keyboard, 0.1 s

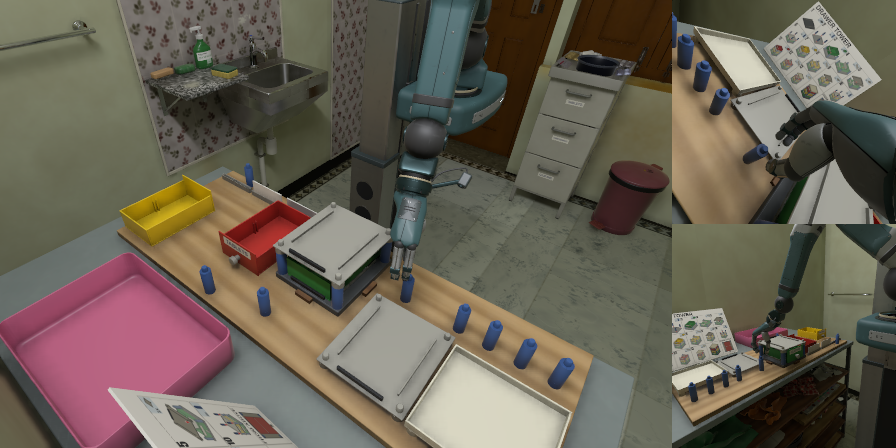R 138 537 547, 0 100 0, -36 0 -93, 33, tips 15 23 124, 24 71 125, 6 71 125. Base. Camera 1486, 1 63 78, 100 -2 0

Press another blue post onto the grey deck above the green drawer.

> d6 f10 s2 q1 x1 thumb 0 1 0
